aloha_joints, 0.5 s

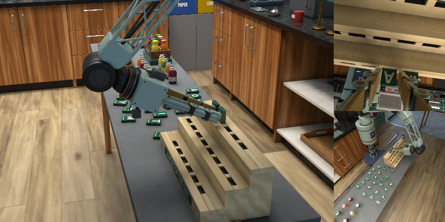R joints 11 69 70 -10 104 -7, 674 -186 172, -90 0 -44, 0 -100 0, 40. Torso joints 226. Camera 1034 858 642, -20 -90 -39, -97 23 -2
[0.195, 1.202, 1.221, -0.177, 1.818, -0.130, 0.23, 0.226]

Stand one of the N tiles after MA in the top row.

[0.321, 1.183, 1.118, -0.073, 1.770, -0.298, 0.23, 0.226]
